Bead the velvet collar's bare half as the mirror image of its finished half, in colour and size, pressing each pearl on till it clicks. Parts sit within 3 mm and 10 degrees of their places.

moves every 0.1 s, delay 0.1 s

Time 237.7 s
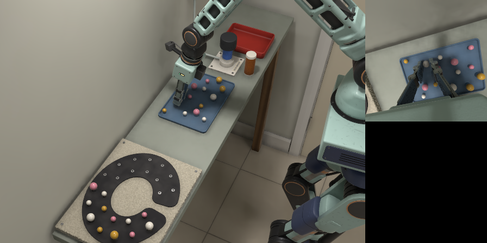C547 R496764526482598509545500589020e553625491

R500498500
R500488500
R498477498
R492473486
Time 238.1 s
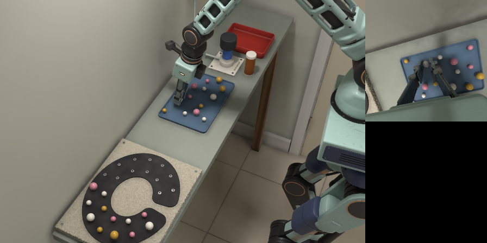C547 R496761526481598510545500589020e555622490

R485475472
R480484461
R477493456
R477499454
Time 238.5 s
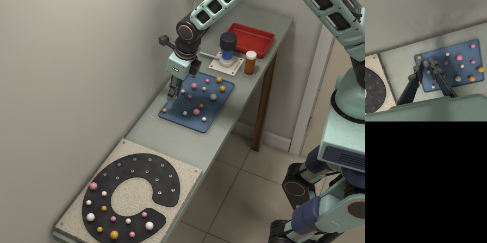C547 R490752514482598509545500589020e556620477

R476500455
R476500454
R477501455
R477500455499500501500
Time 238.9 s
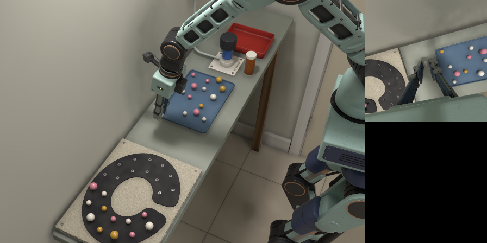C547 R479752494482598510545499589020e553624465

R477500455
R477500456
R477500457e494516473
R481500463e495515477
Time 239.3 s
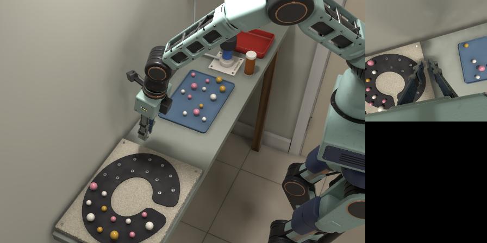C547 R470752475482598509545500589019e550630454

R486501471
R492501485
hold
hold
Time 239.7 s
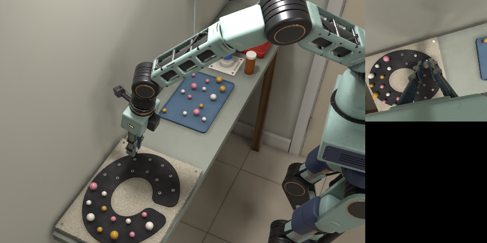C547 R464752465482598509545500589019e549633450

hold
hold
R500506500
R500513501
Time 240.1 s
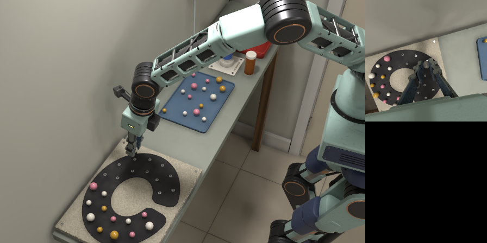C547 R464752465481598509545500589019e549634450

R500516501
R500515501
R500512501
R500509501
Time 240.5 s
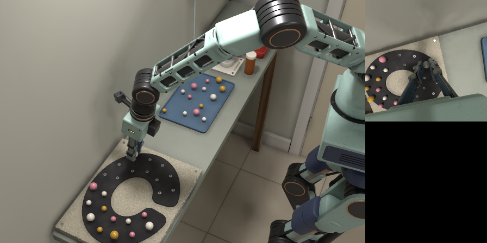C547 R464759465481598509545500589019e547637450

R500505500
hold
hold
R500509500
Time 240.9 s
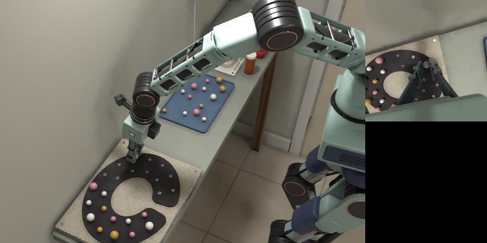C547 R464760465481598509545500589019e546638450

R501516500
R501516500
hold
hold
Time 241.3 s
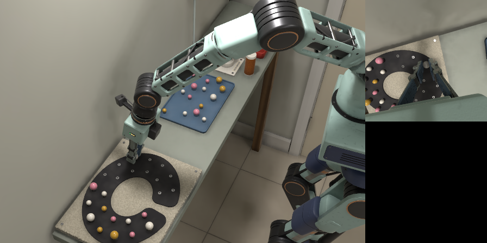C547 R464761465480598509545501589019e546638450

R501507499
R501500499
R501498499
hold
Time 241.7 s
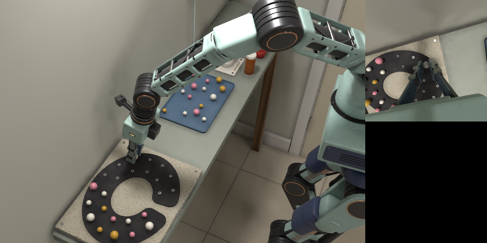C547 R464761465481598509545501589019e546638450

hold
R501498499500500499510
hold
hold
